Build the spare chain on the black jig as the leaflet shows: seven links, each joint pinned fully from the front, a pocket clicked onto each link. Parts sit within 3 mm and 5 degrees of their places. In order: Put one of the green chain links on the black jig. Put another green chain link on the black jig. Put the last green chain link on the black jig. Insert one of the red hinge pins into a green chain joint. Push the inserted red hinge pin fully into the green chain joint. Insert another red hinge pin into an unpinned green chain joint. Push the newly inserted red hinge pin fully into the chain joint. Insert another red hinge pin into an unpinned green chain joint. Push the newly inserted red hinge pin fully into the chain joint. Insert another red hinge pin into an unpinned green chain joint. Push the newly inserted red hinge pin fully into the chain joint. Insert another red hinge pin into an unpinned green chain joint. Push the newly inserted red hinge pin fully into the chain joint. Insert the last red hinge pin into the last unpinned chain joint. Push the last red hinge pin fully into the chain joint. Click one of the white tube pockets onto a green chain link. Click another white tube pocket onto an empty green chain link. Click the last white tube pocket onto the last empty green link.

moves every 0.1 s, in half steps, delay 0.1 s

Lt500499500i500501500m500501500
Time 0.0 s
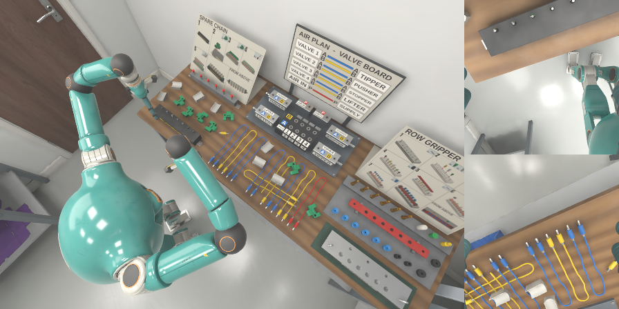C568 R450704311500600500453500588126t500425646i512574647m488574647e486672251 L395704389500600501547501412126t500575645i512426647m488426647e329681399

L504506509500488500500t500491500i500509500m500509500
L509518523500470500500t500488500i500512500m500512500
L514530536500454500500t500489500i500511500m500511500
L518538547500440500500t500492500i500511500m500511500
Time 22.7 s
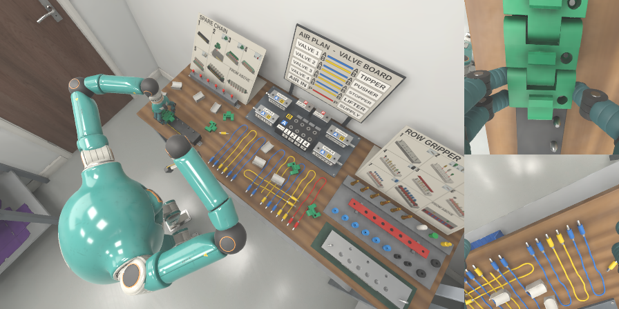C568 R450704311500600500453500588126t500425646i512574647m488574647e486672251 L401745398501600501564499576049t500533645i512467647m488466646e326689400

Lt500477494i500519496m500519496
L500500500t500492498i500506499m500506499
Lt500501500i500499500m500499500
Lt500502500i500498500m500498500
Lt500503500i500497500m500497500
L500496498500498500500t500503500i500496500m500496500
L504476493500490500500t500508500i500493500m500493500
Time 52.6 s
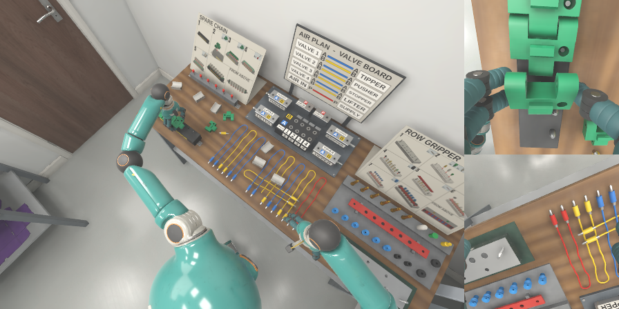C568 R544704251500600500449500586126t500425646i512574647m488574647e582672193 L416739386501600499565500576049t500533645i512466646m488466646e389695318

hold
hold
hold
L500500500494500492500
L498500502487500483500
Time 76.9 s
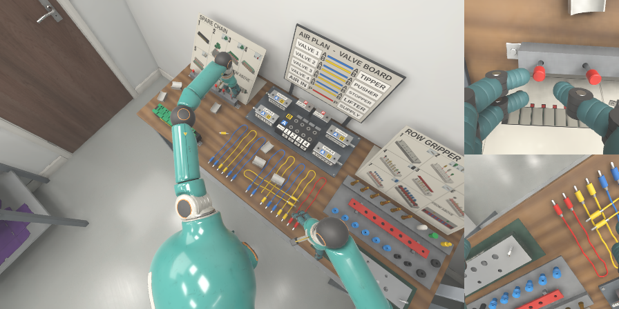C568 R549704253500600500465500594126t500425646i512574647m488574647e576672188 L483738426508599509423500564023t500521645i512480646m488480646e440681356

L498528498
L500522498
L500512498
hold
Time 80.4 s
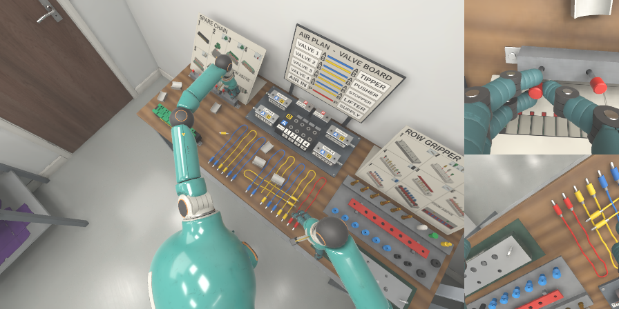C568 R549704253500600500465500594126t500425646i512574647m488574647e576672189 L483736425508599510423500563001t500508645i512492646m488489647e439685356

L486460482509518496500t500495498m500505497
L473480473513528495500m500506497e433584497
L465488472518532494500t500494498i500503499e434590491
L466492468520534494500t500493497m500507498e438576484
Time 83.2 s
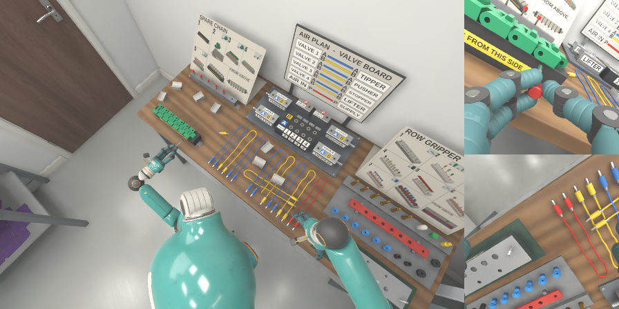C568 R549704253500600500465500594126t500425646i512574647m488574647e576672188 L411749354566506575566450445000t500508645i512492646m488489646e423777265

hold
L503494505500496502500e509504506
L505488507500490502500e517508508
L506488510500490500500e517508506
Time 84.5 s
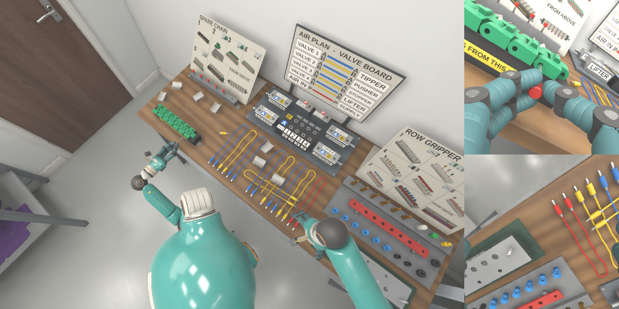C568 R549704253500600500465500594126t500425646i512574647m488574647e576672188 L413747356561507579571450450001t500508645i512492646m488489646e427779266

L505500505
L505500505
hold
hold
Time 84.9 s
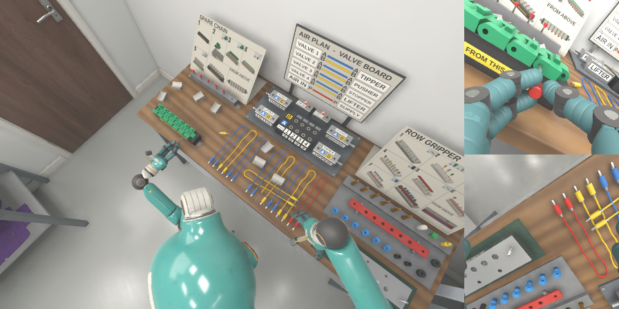C568 R549704253500600500465500594126t500425646i512574647m488574647e576672188 L414747358561507579571450450001t500508645i512492646m488489646e427779267

hold
L506500508
L513500515
L516500520
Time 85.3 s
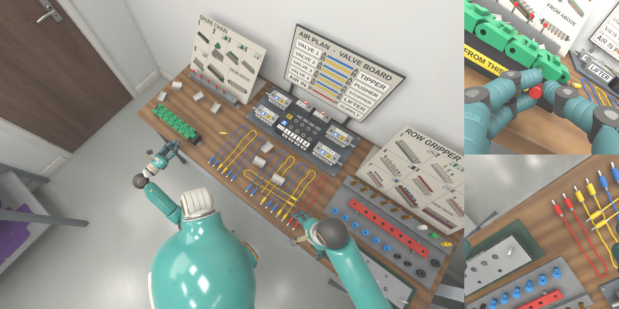C568 R549704253500600500465500594126t500425646i512574647m488574647e576672188 L415747359561507579571450450001t500508645i512492646m488489646e428779268

L519500523
L521500525
L519500525
L514500518
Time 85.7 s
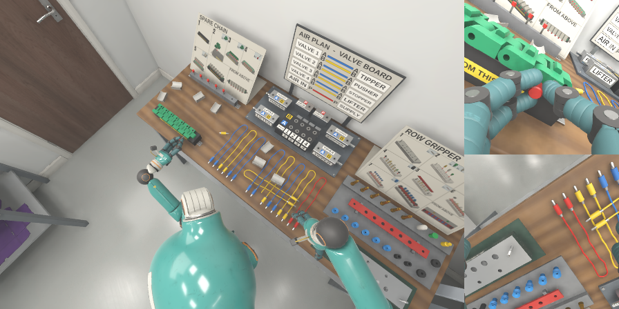C568 R549704253500600500465500594126t500425646i512574647m488574647e576672188 L419747365561507579571450450001t500508645i512492646m488489646e429780271

L510500510
hold
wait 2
Lt500498499i500501500m500503499
Lt500499500i500501500m500501500
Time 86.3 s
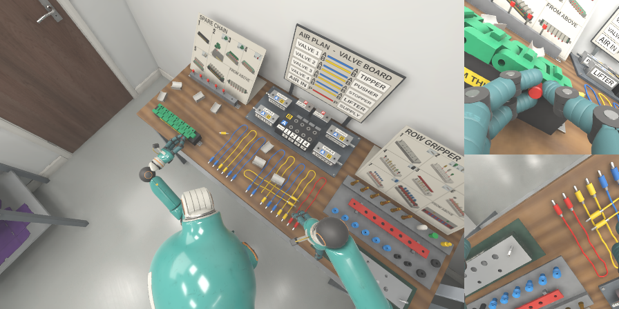C568 R549704253500600500465500594126t500425646i512574647m488574647e576672188 L421747366561507579571450450001t500508645i512492646m488489646e430780272

L498500498t500501500i500498500m500498500
Lt500503500i500497500m500497500
Lt500504500i500495500m500496500
Lt500509500i500490500m500492500
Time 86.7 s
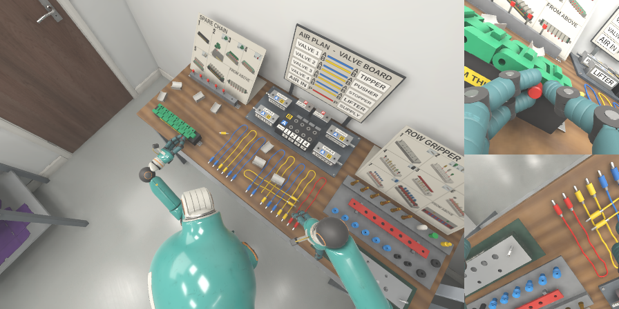C568 R549704253500600500465500594126t500425646i512574647m488574647e576672188 L421747366561507579571450450005t500511646i512491646m488486646e430780272

Lt500514500i500482500m500484500
L498502500t500512500i500483500m500485500
L494500492i500492500m500494500
L489500487i500499500m500502500e501500496
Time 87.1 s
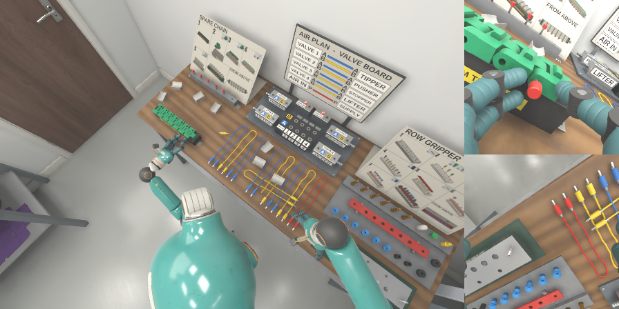C568 R549704253500600500465500594126t500425646i512574647m488574647e576672188 L420747366561507579571450450034t500524646i512474646m488472646e429780271

L489500485
L490500488
L494500492
hold
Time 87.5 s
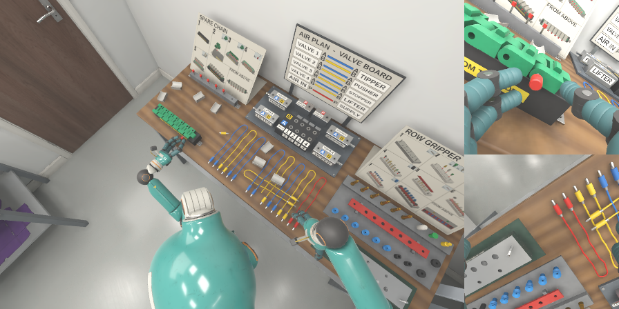C568 R549704253500600500465500594126t500425646i512574647m488574647e576672188 L418747363561507579571450450033t500526646i512475646m488475646e429780270

hold
L514500485
L529500472
L524500483
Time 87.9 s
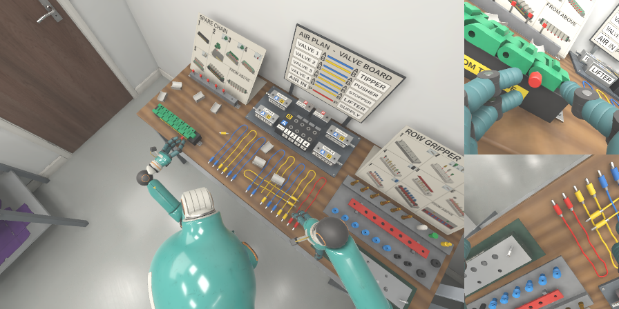C568 R549704253500600500465500594126t500425646i512574647m488574647e576672188 L420747360560507579571450450033t500526646i512475646m488475646e432780267

L514500501
L508500508
L506500508
L506500508
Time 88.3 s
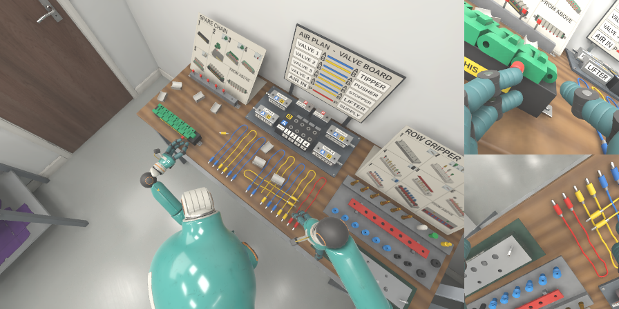C568 R549704253500600500465500594126t500425646i512574647m488574647e576672188 L423747360561507579571450450033t500526646i512475646m488475646e433781267

L506500508
L505500507
hold
Li500500501
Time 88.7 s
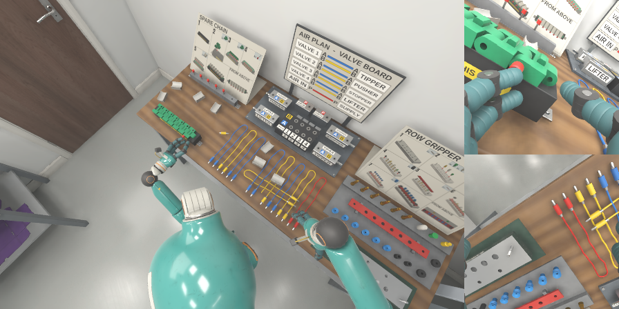C568 R549704253500600500465500594126t500425646i512574647m488574647e576672188 L424747361560507580571450450033t500526646i512476646m488475646e433781268

hold
L500498500t500496500i500502501m500504500
L492486488t500496499i500501500m500502500
L486468480498500498500t500487496i500508498m500508498e478496499
L495444497487498493500t500480492i500515495m500514495e458490515
L514430522472496486500i500513496m500513496e436482537
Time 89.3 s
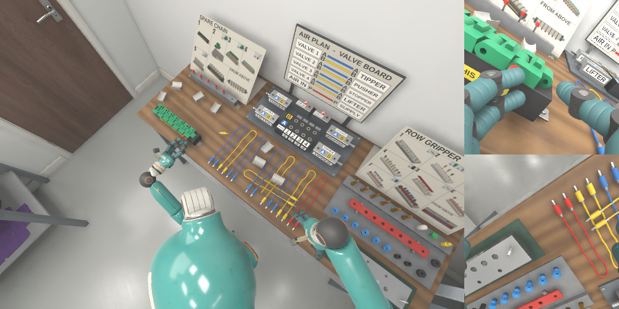C568 R549704253500600500465500594126t500425646i512574647m488574647e576672189 L422742359560507580570448452019t500517643i512480645m488481645e428780268

L529444543454492477500t500509503i500496502m500496502e431476550
L538468558441488470500e433472563
L541484563438484466500e443470571
L541492563438478466500e451470579
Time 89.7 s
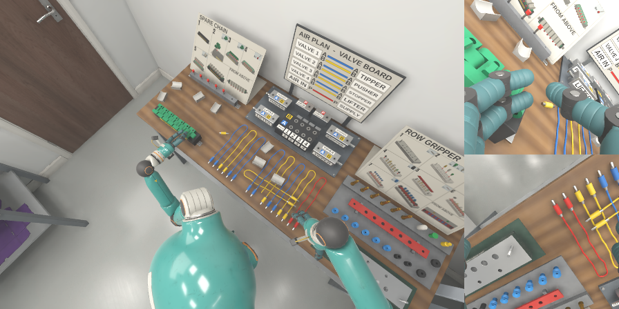C568 R549704253500600500465500594126t500425646i512574647m488574647e576672188 L428732367558523578563426475016t500516644i512483645m488483645e416775278

L541494563438474468500t500502501e461466590
L541496563439472470500e470460598
L541498563441468472500e482456600
L541498563441464472500e488450600
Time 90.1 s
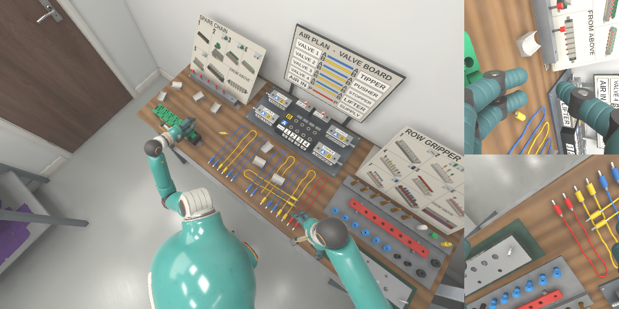C568 R549704253500600500465500594126t500425646i512574647m488574647e576672189 L438731383552547571539413529025t500522646i512480646m488480646e407765303

L541496563443460473500e480436590
L541496563444456475500e474424580
L541498563446452478500e476414579
L541498563447450480500e487412577
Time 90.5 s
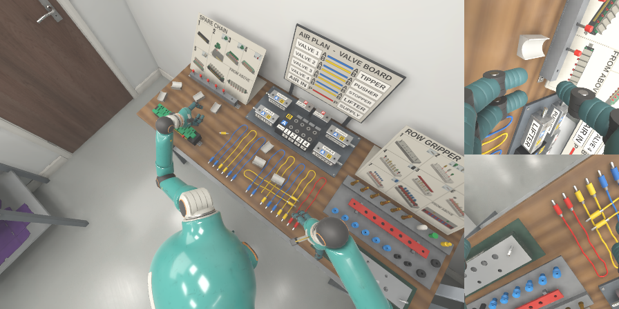C568 R549704253500600500465500594126t500425646i512574647m488574647e576672188 L447731397543567561506430572025t500522646i512480646m488480646e402749322

L541498563451448483500e499410576
L543498563453446483500e518412576
L543498563454444486500e529410572
L543498565458442488500e547414572
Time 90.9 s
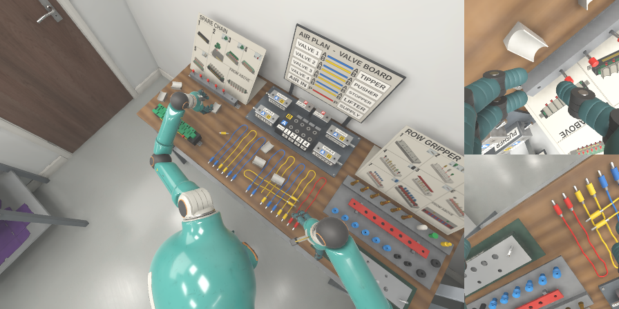C568 R549704253500600500465500594126t500425646i512574647m488574647e576672188 L456731411531583547466464587025t500522646i512480646m488480646e405728339

L543500565459440491500
L545500565462438494500
L544500561466440498500
L541504556469444501500
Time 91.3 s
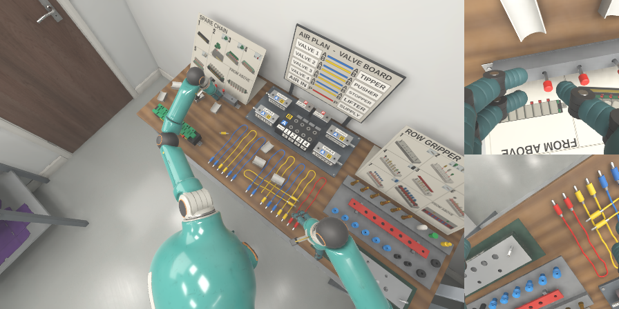C568 R549704253500600500465500594126t500425646i512574647m488574647e576672189 L466731425518593530428492569025t500522646i512480646m488480646e422711353

L533522546477452501500
L525546534485464501500
L516556520492478500500
L506546508
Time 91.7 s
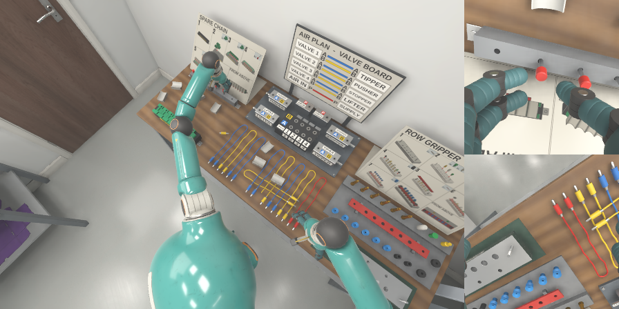C568 R549704253500600500465500594126t500425646i512574647m488574647e576672189 L471738434509598519410500543025t500522646i512480646m488480646e436703358

L502530500
L500512500
hold
hold
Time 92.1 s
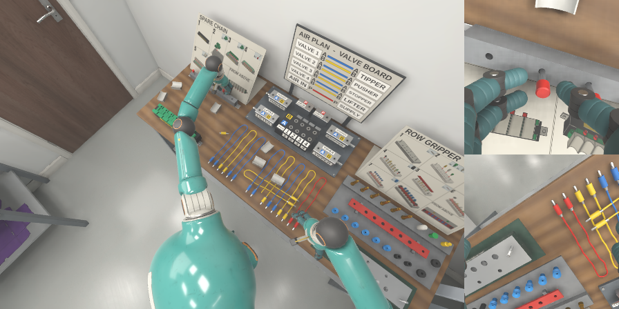C568 R549704253500600500465500594126t500425646i512574647m488574647e576672189 L472743434509598519409500541025t500522646i512480646m488480646e435705358

L498500502t500495500i500504500m500504500
L494498501
Lt500495500i500505500m500505500
Lt500495500i500505500m500505500
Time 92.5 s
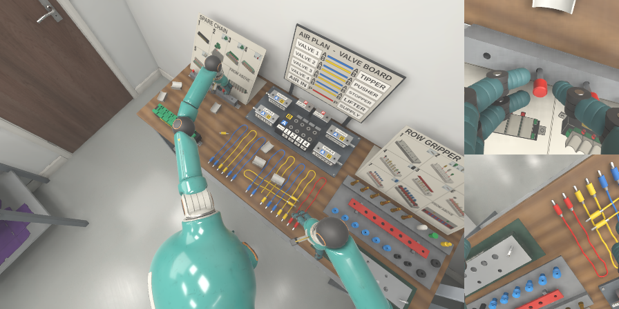C568 R549704253500600500465500594126t500425646i512574647m488574647e576672189 L471743435509598519409500541017t500517646i512483646m488483646e435705358

Lt500495500i500505500m500505500
Lt500495500i500505500m500505500
Lt500495500i500505500m500505500
Lt500495500i500505500m500505500
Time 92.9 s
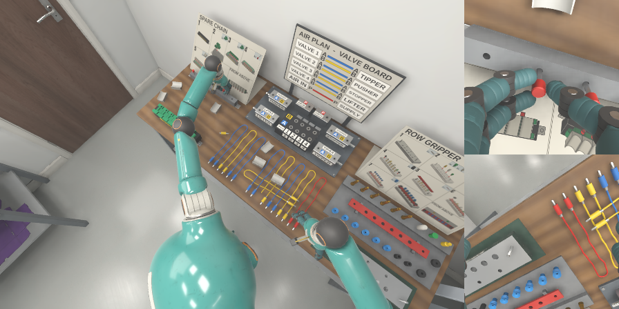C568 R549704253500600500465500594126t500425646i512574647m488574647e576672188 L471743434509598519409500541006t500512646i512489647m488489647e435705358

Lt500499500i500502500m500505500
Lt500497498i500502499m500501499
Lt500494497i500504498m500503498
Lt500491496i500506497m500504497
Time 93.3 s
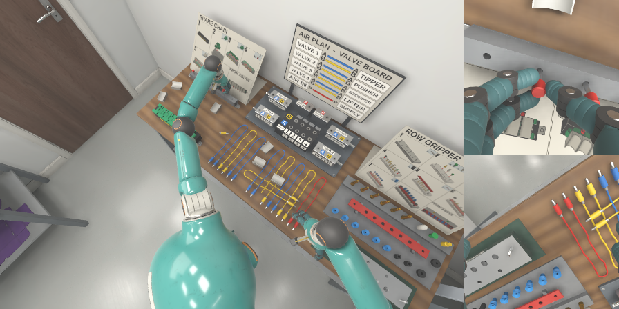C568 R549704253500600500465500594126t500425646i512574647m488574647e576672188 L471743434509598519409500541003t500510645i512490647m488491646e435705358

L500496500t500492497
L500478500
L500456502i500506498m500504499
L498442500500502500500
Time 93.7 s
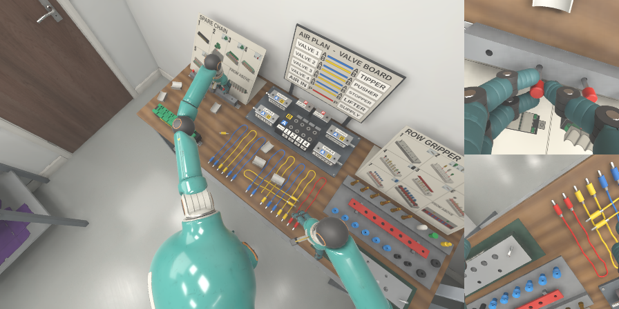C568 R549704253500600500465500594126t500425646i512574647m488574647e576672189 L471738435509598519409500541002t500509645i512490646m488491646e436702358

L497442497500504500500
L489460487506514499500
L479478477511526498500
L471484473513530497500
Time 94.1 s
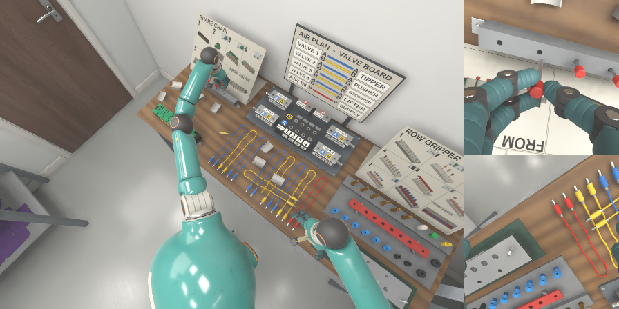C568 R549704253500600500465500594126t500425646i512574647m488574647e576672188 L469729432512597522414499551001t500509645i512490646m488491646e431701357

L472486471515532497500
L462498459523544499500
L449506445531558501500e403570447
L440510439534562502500
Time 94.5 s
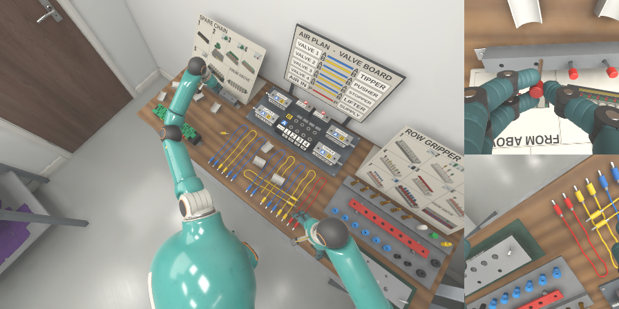C568 R549704253500600500465500594126t500425646i512574647m488574647e576672188 L460728423522592533436488576001t500509645i512490646m488491646e414714349

L441510435538562504500
L445512436541562507500
L446512439543560508500
L446512439545558510500
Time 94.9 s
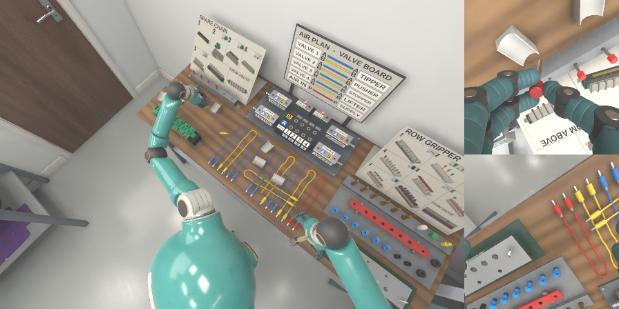C568 R549704253500600500465500594126t500425646i512574647m488574647e576672188 L448730409536580547477458588001t500509645i512490646m488491646e397730331

L444512438546556512500
L444512438550552515500
L446512439553550518500e484566398
L446512439555548521500e496566399
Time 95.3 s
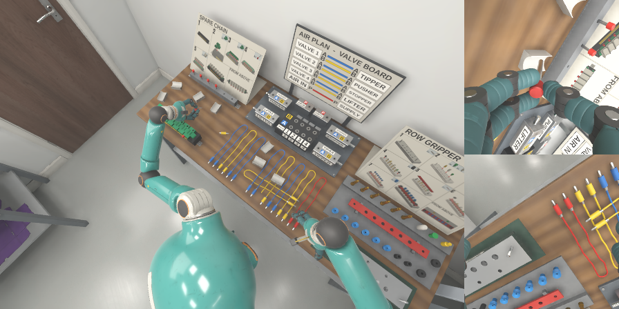C568 R549704253500600500465500594126t500425646i512574647m488574647e576672188 L435732396549565559516427567001t500509645i512490646m488491646e390744308

L444514440557544521500e504560398
L444514440559540521500e516556401
L446512441560538524500e526552410
L446512441562534526500e533548419
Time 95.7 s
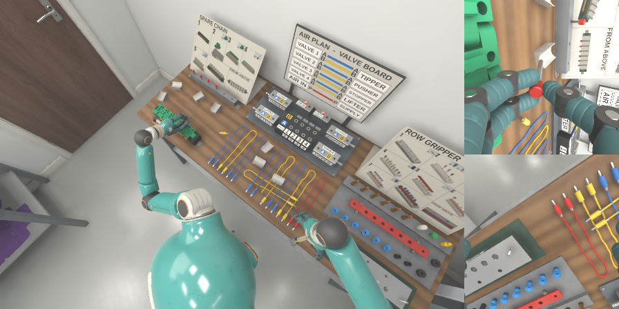C568 R549704253500600500465500594126t500425646i512574647m488574647e576672188 L423734382558546567545413521001t500509645i512490646m488491646e393757286

L444514440564530527500e539544429
L444516440564528527500e544540440
L446520441566524527500
L449536443563518529500
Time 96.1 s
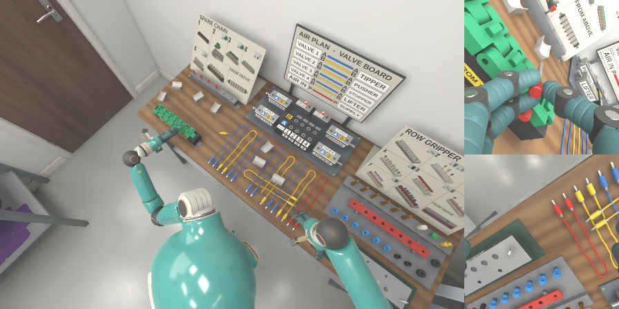C568 R549704253500600500465500594126t500425646i512574647m488574647e576672188 L411738369565524572561427469000t500508645i512491646m488491646e402766272

L452552448560514526500
L469556466541510517500
L485550484520504511500
L495530495
